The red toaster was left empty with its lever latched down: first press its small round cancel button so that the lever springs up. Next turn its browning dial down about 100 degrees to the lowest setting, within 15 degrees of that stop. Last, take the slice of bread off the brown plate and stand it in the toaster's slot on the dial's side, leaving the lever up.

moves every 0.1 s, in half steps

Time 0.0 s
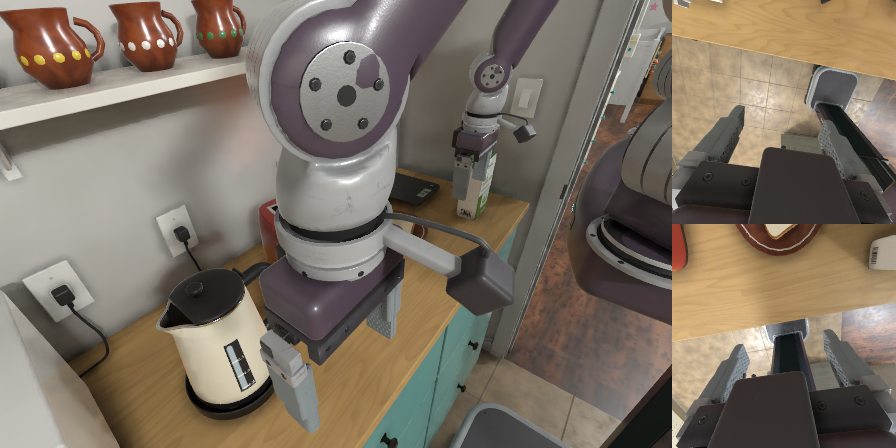C534 R567589412499600500565500576094e603473403 L499565292499600500565501576094e549462309

R504498500 L504498500
L502500500
L496510500498500502500
R502500500 L488528501495502506500
L479550504491506509500
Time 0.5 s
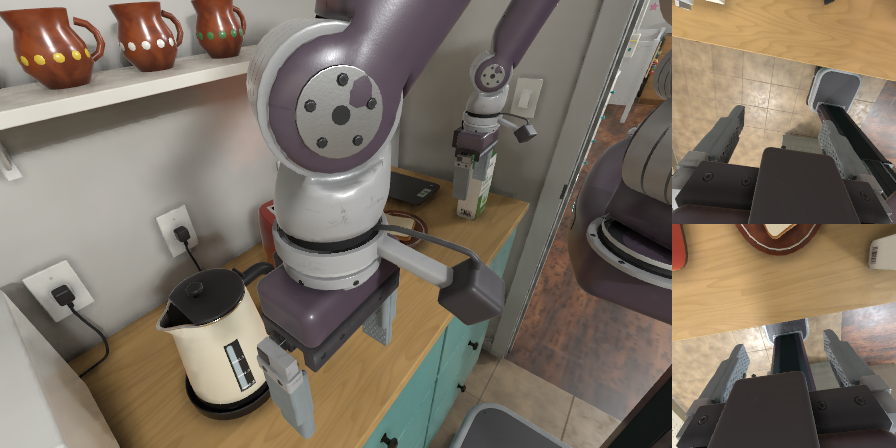C534 R567589412499600500565500576094e603473403 L497568292498600498566503575094e547464309

L471568509490508515500
L464582518490510519500
L464594530491512523500
L466602550497516528500
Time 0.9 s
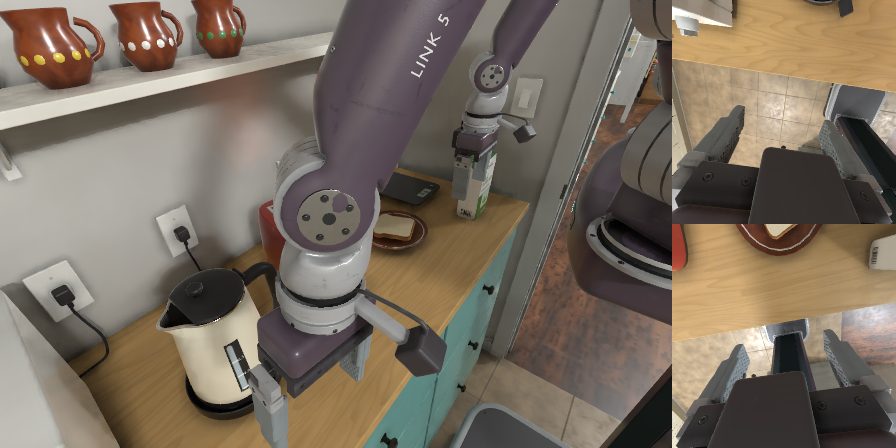C534 R567589412499600500565500576094e603473403 L489586296485599491570516570094e536472310

L474604571505520531500
L489602593514522532500
Re498500500 L507598616522520533500e452584529
L529588632533520530500
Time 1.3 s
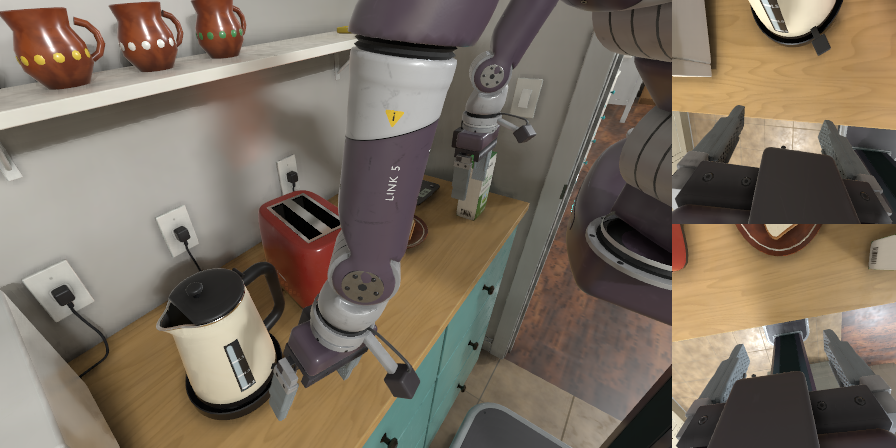C534 R567589412499600500565500576094e603473403 L485609315464593503575526561094e524488315

L549570636541520525500
L569550637546518519500
L580532626549514516500
L586516610549510510500
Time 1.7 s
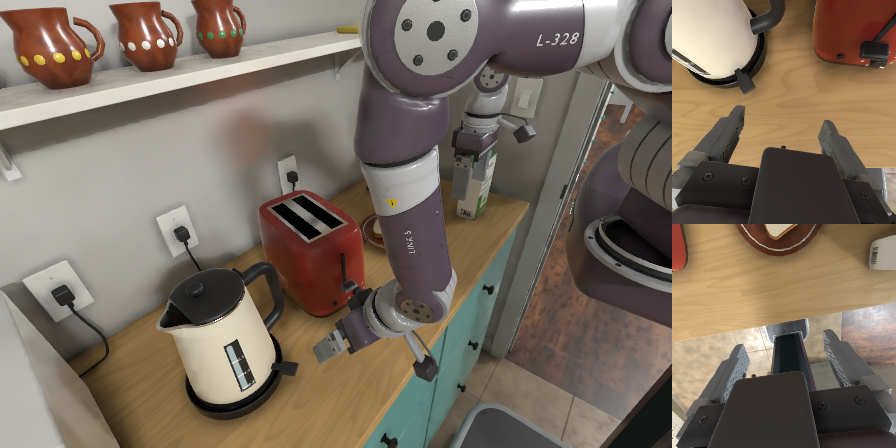C534 R567589412499600500565500576094e603473403 L498621343453581535578519559094e517506323

L584502592546506503500
L572494571540504501500
L559490551532502500500
L541490533522502501500
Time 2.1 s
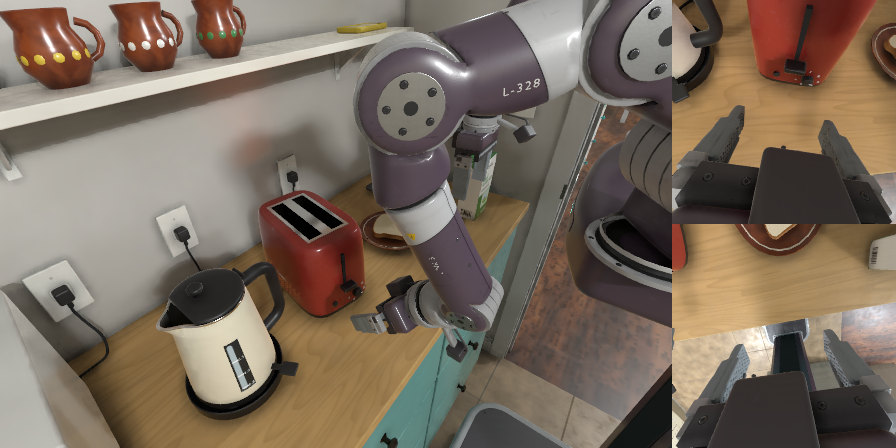C534 R567589412499600500565500576094e603473403 L513621359454567558580503560094e516518328

L522494517512502499500
hold
L504498500
hold
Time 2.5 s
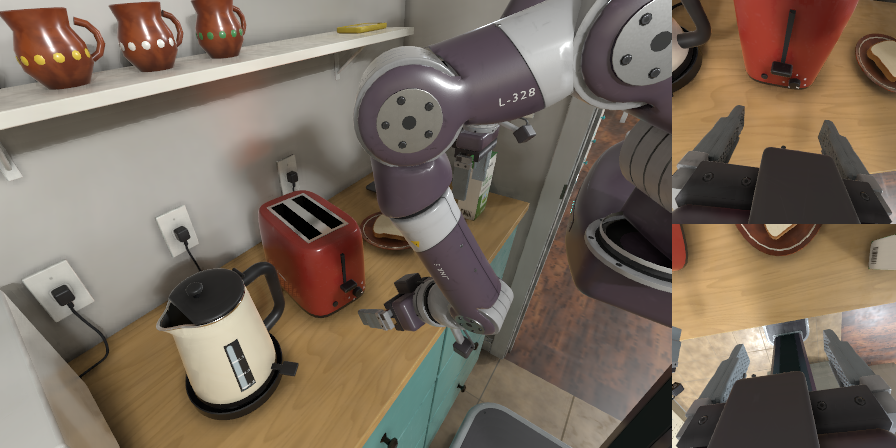C534 R567589412499600500565500576094e603473403 L515621361455565561580500560094e516520328

hold
hold
L504498500
Re498500500 L506496501e516494500
hold
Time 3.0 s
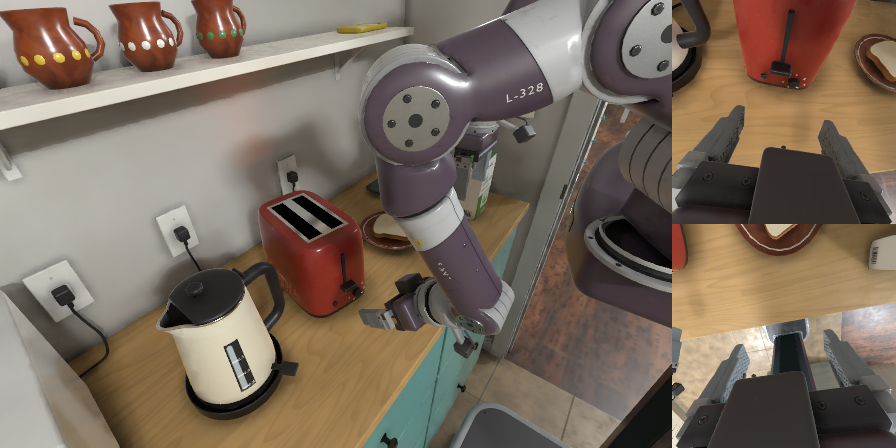C534 R567590412499600500565500576094e602473403 L515621361455564561580500560094e517520327

hold
hold
hold
R507498511500504500500 L496504502500500500472
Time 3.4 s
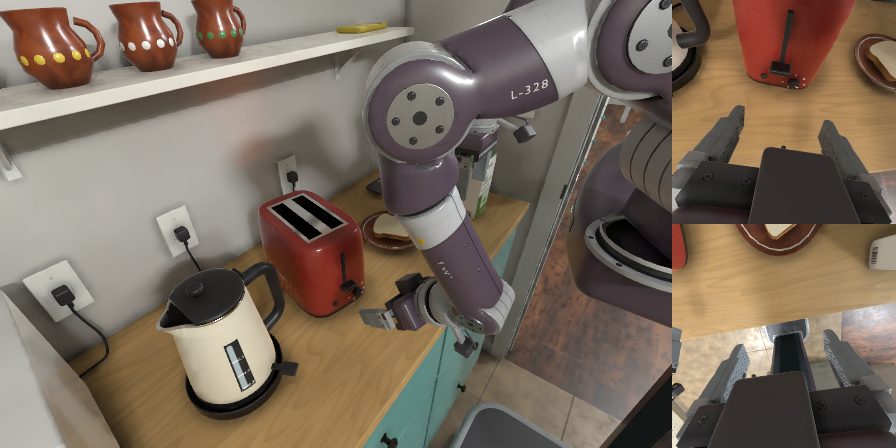C534 R567590412499600500565500576094e602473403 L515621361455565561580500560093e518519327

R513498526500510500500 L489510505500500500460
R521498547500518500500 L479520510500500502460
R529498566500526500500 L468530514500500502460
R539500583500532500500 L458538517500500500471
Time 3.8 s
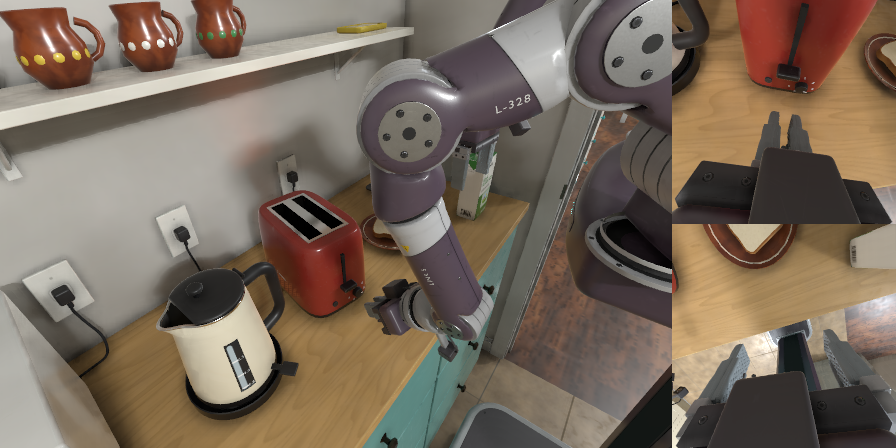C534 R572589424499600500576501565094e604472409 L509627364454564562580500559010e517523330

R546500592502536500500 L454542519500498500487
R547498584502534500500 L454540519
R544498569502528500500 L454538519
R535498548502520500500 L460530520
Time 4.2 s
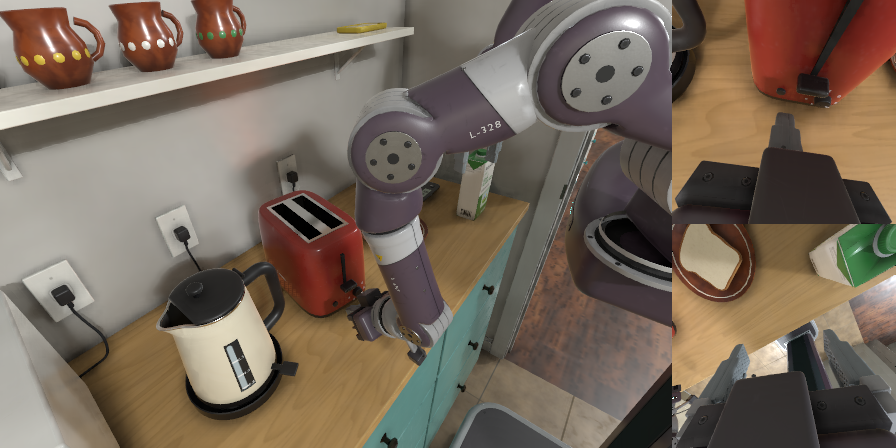C534 R581590441499600500589501545094e610472419 L498636368454564562580500560000e515530334

R523498531502514498500 L465522520
R513498514 L476512519
L484506516
R502500500 L491502511
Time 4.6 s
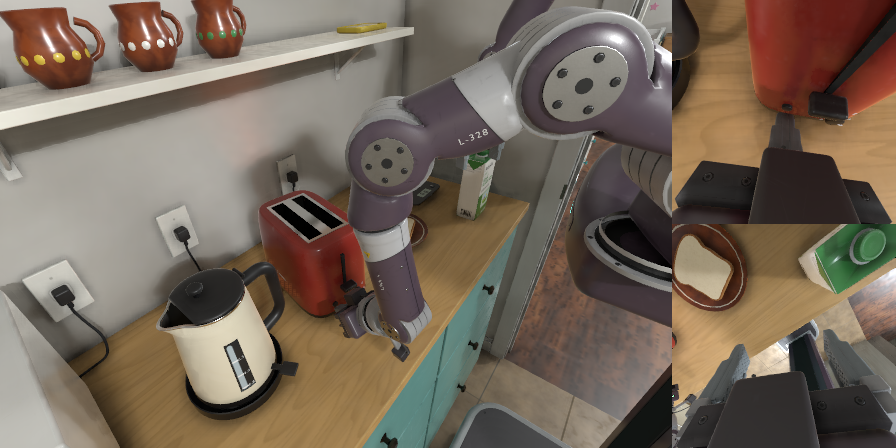C534 R583589444499600500591500542094e611472421 L493639372454564562580500560000e515533337

L495498507
L500498504
hold
hold
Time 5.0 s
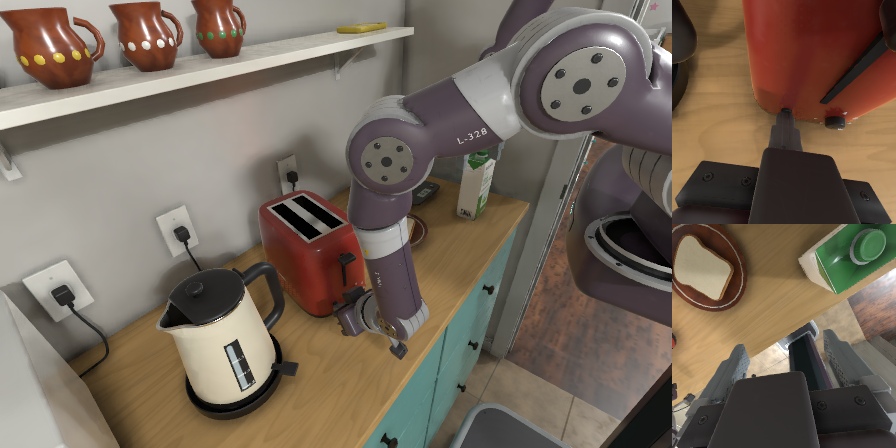C534 R583590444500600501591500542094e611473421 L492639373454564561580500560000e515533339

hold
hold
R504498500
hold
R504498498
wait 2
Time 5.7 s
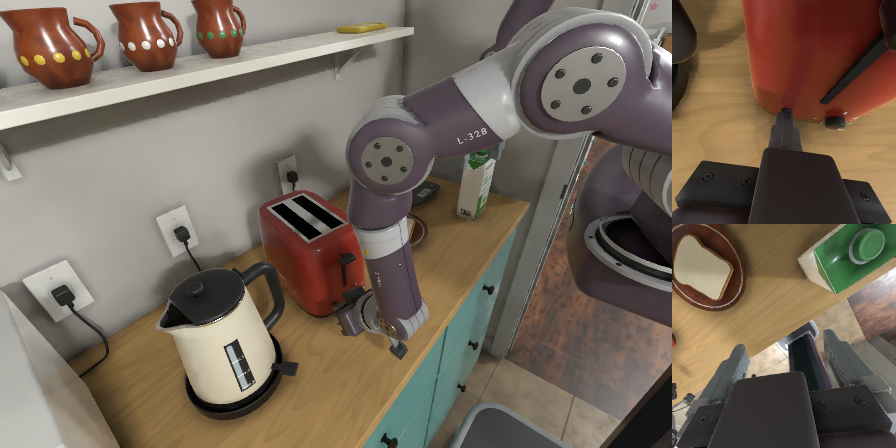C534 R583589444500600501591500542094e611472421 L492639373454564561580500560000e515533339

hold
L500498502
L497498506
L495498509
L502498500
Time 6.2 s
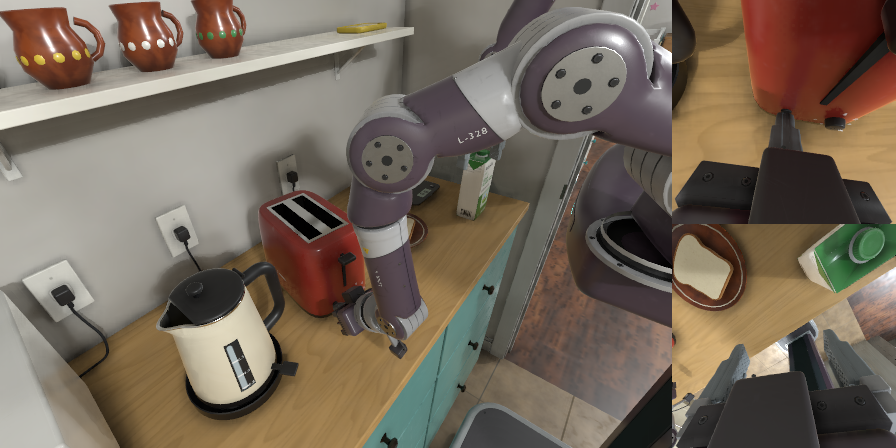C534 R583589443500600501591500542094e611472421 L492639374454565561580500560000e515533339

hold
hold
hold
hold
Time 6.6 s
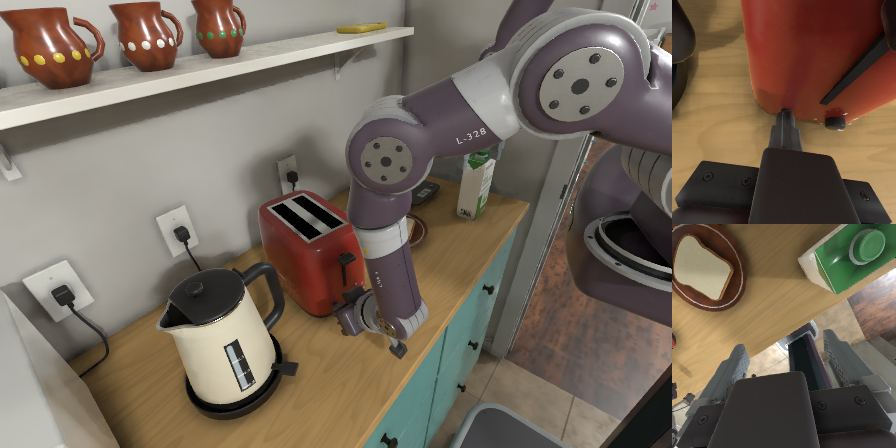C534 R583589444500600501591500542094e611472421 L492639374454564561580500560000e515533339

hold
L502498498500500502510
L507498493495500507500
L512498485490500513511
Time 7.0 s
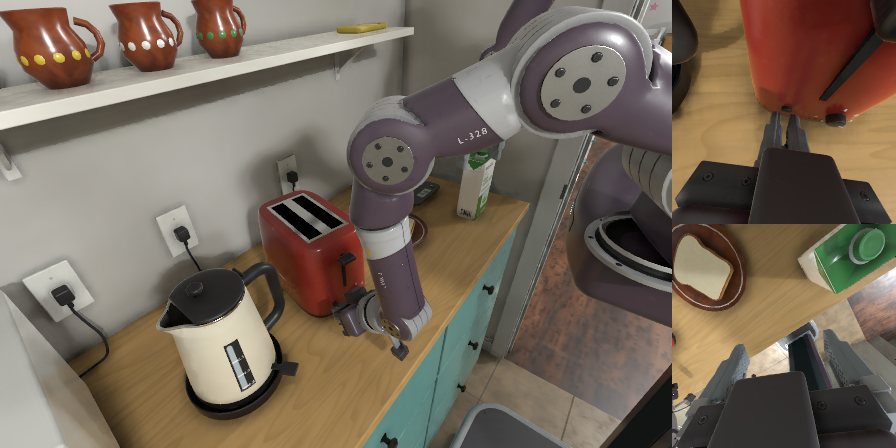C534 R583589444500600501591500542094e611472421 L493639372452564560580504560018e515533339

L518498482486500520500
L524498485479500526508
L525498495477500530500
L523498507477500530507
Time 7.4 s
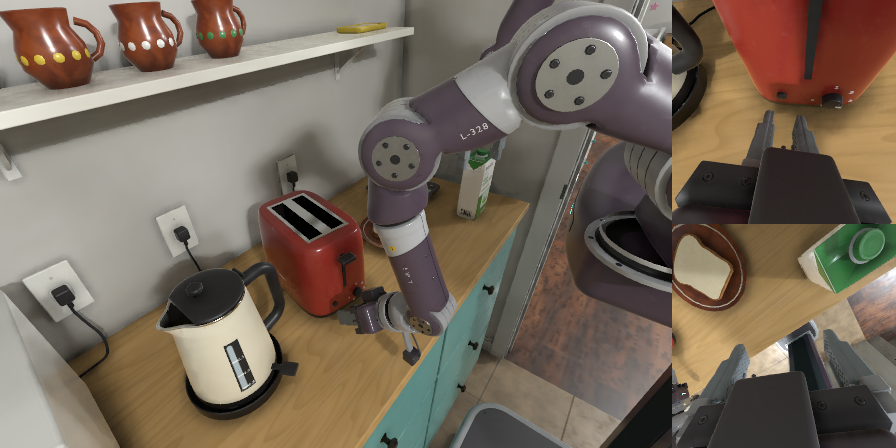C534 R583589444500600501591500542094e611472421 L497639370440562551577528557033e519535344

L523498513477500530500
L522496515478500532508
L523496513478500532500
L521496512476500532508
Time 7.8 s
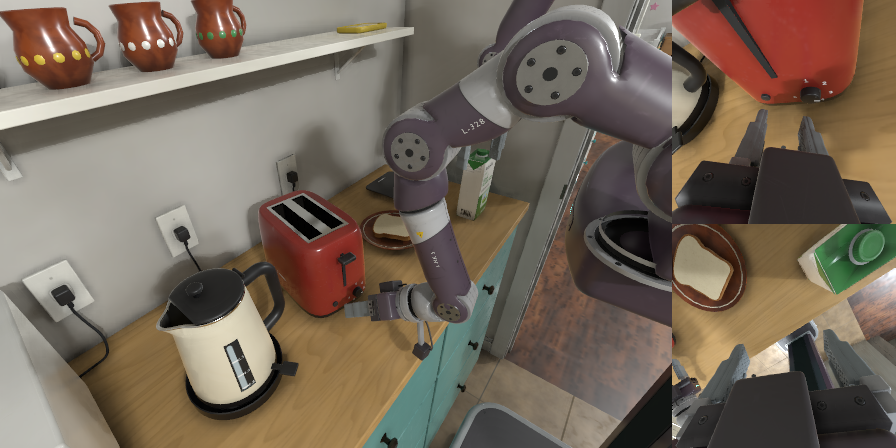C534 R583589444500600501591500542094e611472421 L502638374427554541568553550049e528540359

L521496512477498530500
L523496513478498530500
L519496510483500524500
L515498508488500517500
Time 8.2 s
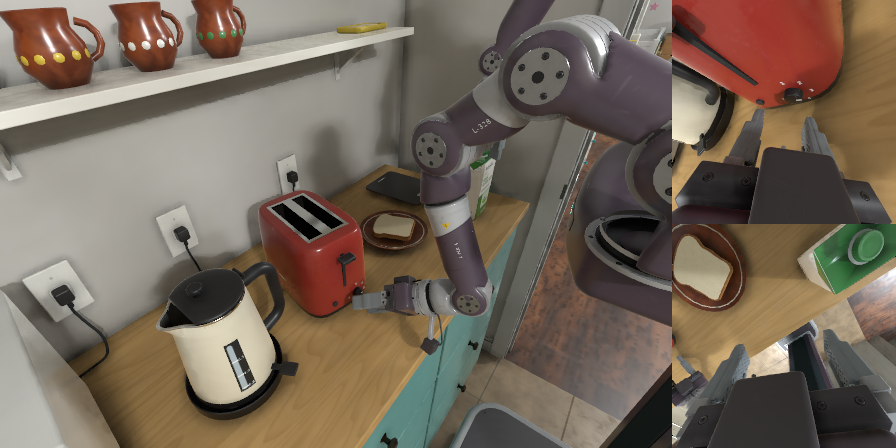C534 R583589444500600501591500542094e611472420 L506638376417544534555572541048e541546371

L509500505493500509500
hold
hold
L499502506
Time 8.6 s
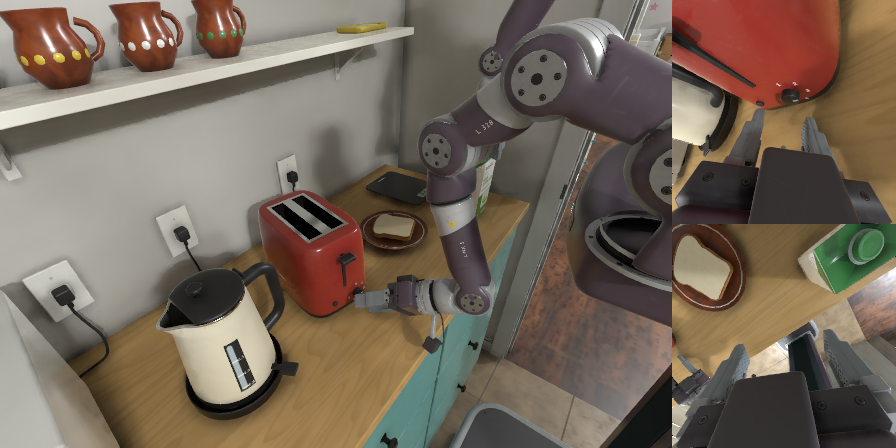C534 R583589444500600501591500542094e611472421 L506638377415543532553575540048e544548373

L496502514502500498496
L492502521
L487502529502502498496
L488500521502500498496
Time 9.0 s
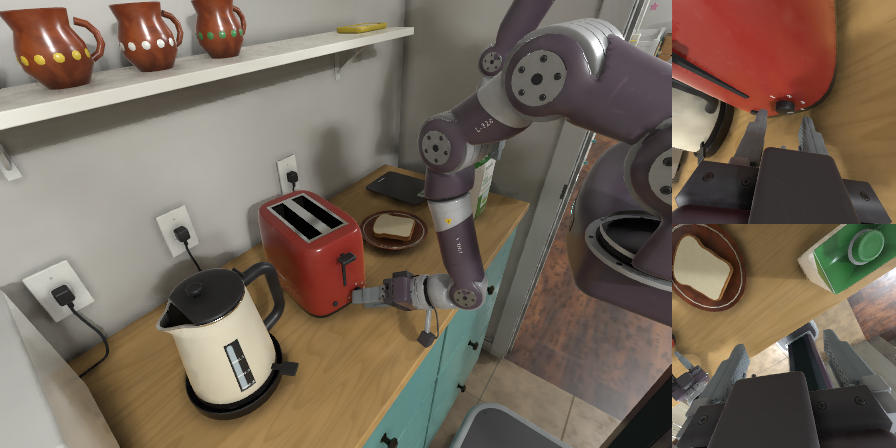C534 R583590444500600501591500542094e611473421 L504638381416543533554574540040e544547374

L490498513502500498496
L498498504500500498496
L502498498500500500496
L502498498
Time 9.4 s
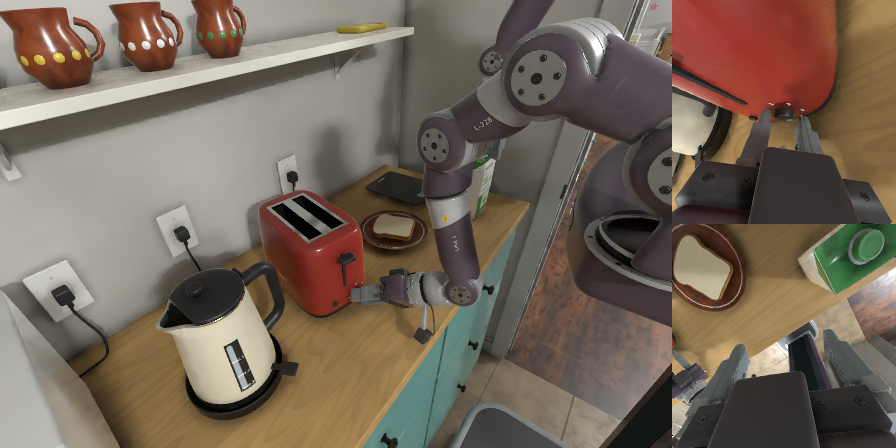C534 R583589444500600501591500542094e611472420 L503638382416543533554574540033e544546375

L502498500500500500496
L500498500
L500498498500500500496
hold
